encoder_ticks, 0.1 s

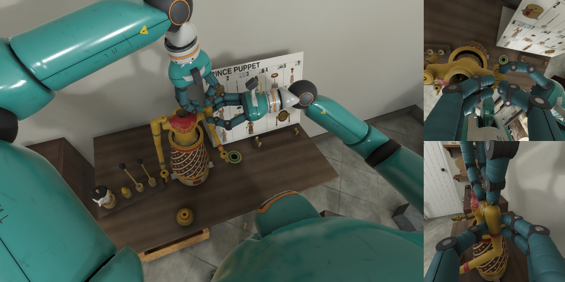R joints 56 35 -34 109 -93 47 -115, 450 91 296, 12 95 -28, 99 -12 2, 16, tips 0 -17 144, 12 15 146, -12 16 146. L joints 106 65 -67 105 -70 87 -7, 446 119 345, 6 -20 -98, 29 -93 21, 6, tips 0 16 146, 12 -8 143, -12 -8 143. Torso joints 471. Base. Camera 87 170 709, 55 -13 -82, -18 -98 3
2689,2444,1656,3291,990,2582,735,16,0,-17,144,12,15,146,-12,16,146,3249,2785,1284,3243,1249,3037,1969,6,0,16,146,12,-8,143,-12,-8,143,471,0,0,2048

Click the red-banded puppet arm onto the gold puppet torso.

2697,2441,1655,3293,985,2581,742,1,0,0,138,12,1,140,-12,2,140,3257,2784,1287,3237,1257,3047,1969,19,0,16,146,12,-22,150,-12,-21,150,470,0,0,2048
